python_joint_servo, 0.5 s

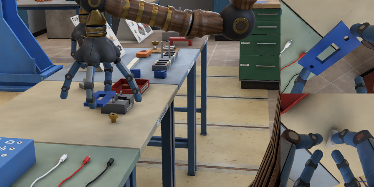R joints 31 43 -69 61 40 -83 15, 751 -227 909, -2 0 -100, 99 17 -2, 34, tips 0 -26 179, 27 0 179, 0 27 179, -27 0 179. L joints -70 5 86 107 -5 -107 71, 527 336 948, 0 0 -100, -2 -100 0, 121, tips 0 72 179, 116 0 177, 0 -70 178, -115 0 177. Torso joints 618. Base. Camera 107 1605 1352, 22 -93 -29, -98 -22 -4
right.servo_j([0.540, 0.752, -1.198, 1.073, 0.699, -1.451, 0.259])
right.gripper.move(0.034)
right.move_thumb(0.000, -0.026, 0.179)
right.move_index(0.027, 0.000, 0.179)
right.move_middle(0.000, 0.027, 0.179)
right.move_ring(-0.027, 0.000, 0.179)
left.servo_j([-1.220, 0.091, 1.505, 1.865, -0.095, -1.866, 1.240])
left.gripper.move(0.121)
left.move_thumb(0.000, 0.072, 0.179)
left.move_index(0.116, 0.000, 0.177)
left.move_middle(0.000, -0.070, 0.178)
left.move_ring(-0.115, 0.000, 0.177)
torso.move(0.618)
base.move(0.000, 0.000, 0.000)

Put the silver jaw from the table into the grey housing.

right.servo_j([0.445, 0.794, -1.136, 0.912, 0.716, -1.377, 0.304])
left.servo_j([-1.220, 0.091, 1.506, 1.868, -0.094, -1.869, 1.239])
left.gripper.move(0.107)
left.move_thumb(0.000, 0.048, 0.175)
left.move_middle(0.000, -0.036, 0.171)
